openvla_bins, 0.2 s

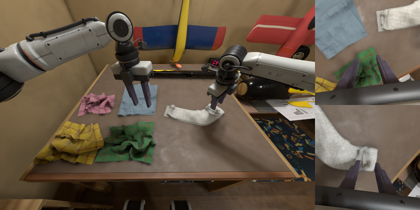R 302 -5 536, 26 55 80, 78 -60 16, 42. L -64 -9 441, 13 73 67, 94 12 -32, 50. Base. Head 0 45. Camera 1227, 0 -71 -71

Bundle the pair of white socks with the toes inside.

135 124 131 112 111 145 93 128 128 128 128 128 128 100 128 128 128 128 128
